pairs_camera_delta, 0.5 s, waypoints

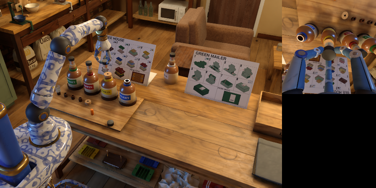R -222 -204 1648, 1 78 62, -70 -43 56, 33, tips 0 -24 146, 20 12 145, -23 12 146. Base. Camera 1118, 0 -80 -60

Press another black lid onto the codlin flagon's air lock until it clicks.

position x=+0 y=+0 z=+1 rotation rx=-0.4 ry=+0.1 rz=+0.4 grip=-15 thumb thumb_x=-1 thumb_y=+15 thumb_z=-7 index index_x=-19 index_y=-12 index_z=-11 middle middle_x=+21 middle_y=-11 middle_z=-10 | base forward=+16 left=-1 turn_left=+0.0
